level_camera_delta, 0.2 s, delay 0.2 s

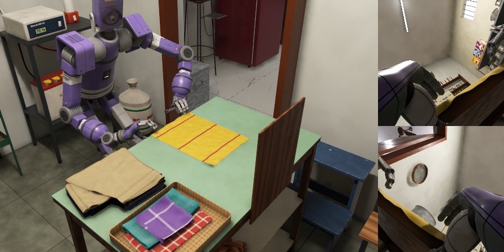R -188 972 1456, 94 26 -21, 30 -94 17, 52, tips 15 13 125, 21 80 126, 4 80 125, -12 81 122. L -46 972 1617, 33 26 -91, 14 94 32, 52, tips 15 -14 124, 21 -80 125, 4 -81 125, -12 -81 121. Base. Camera 1766, -1 54 84, 100 2 0

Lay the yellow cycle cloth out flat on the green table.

R503500498499500499501t500500500i500501499m500501500r500501500 L503500497499500498501t500500500i500499500m500500500r500500500
